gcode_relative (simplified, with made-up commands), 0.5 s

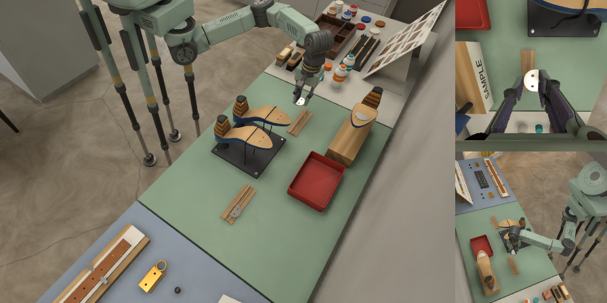R 754 77 962, 0 0 -100, -100 0 0, 27. Base. Camera 979 -734 1732, -33 47 -82, 82 58 0

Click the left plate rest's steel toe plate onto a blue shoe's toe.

G91 G1 X-15.1 Y-90.0 Z37.0 A0.0 B0.0 C0.0 S19.1
